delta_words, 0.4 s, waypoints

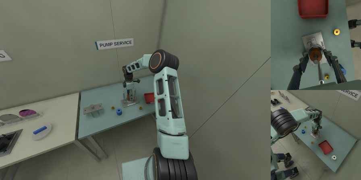R -53 609 605, 1 100 0, 37 -1 -93, 63. Base. Camera 691, 0 66 75, 100 0 0

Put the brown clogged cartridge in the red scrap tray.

R up 1 tipaway 0 close 50 B500500500
